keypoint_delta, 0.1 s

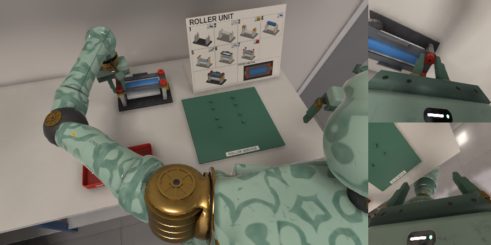R 426 517 325, 0 100 0, 99 0 -16, 110. L -246 609 531, 1 100 0, -92 0 -40, 26. Base. Camera 1584, 0 85 53, 100 0 0

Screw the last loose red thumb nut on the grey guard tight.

R500500500 L500501499521499521477499482 B500500500
